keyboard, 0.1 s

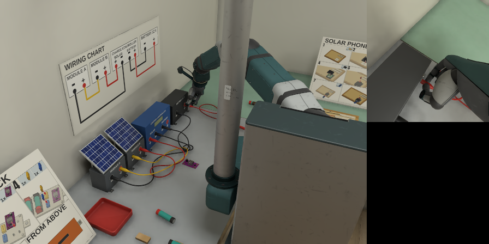R 26 775 1318, -41 87 -28, 39 45 81, 0, tips 18 34 106, 19 53 109, 6 45 62. Base. Camera 811, 0 54 84, 100 0 0

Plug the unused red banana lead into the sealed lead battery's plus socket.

> a2 w1
